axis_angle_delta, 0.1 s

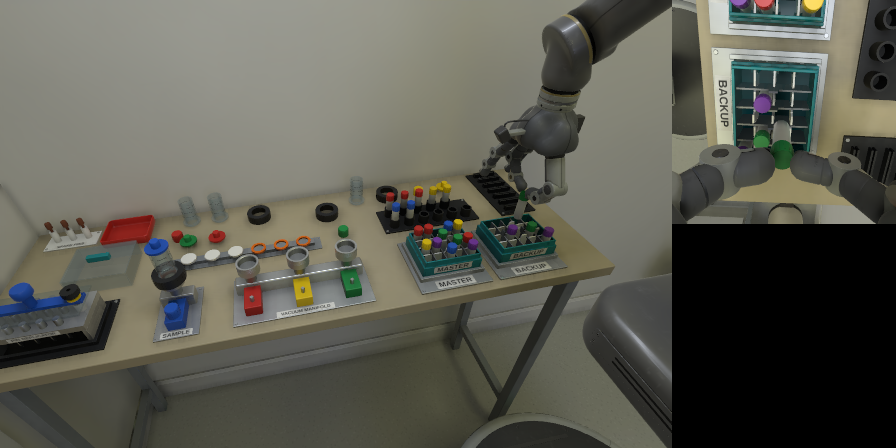R 434 81 133, 0 0 -100, 100 2 0, 10, tips 0 -19 159, 30 101 173, 0 15 161, -30 101 174. Base. Camera -103 547 554, 77 -12 -62, -18 -98 -4

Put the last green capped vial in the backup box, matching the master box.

position: 0.0 0.0 -0.3; rotation: -0.96 -0.26 -0.11 0.4; gripper: 0.0; thumb: 0.0 0.4 -0.2; index: 0.0 0.0 0.0; middle: 0.0 -0.6 -0.3; ring: 0.0 0.0 0.0
base: 0.0 0.0 0.0
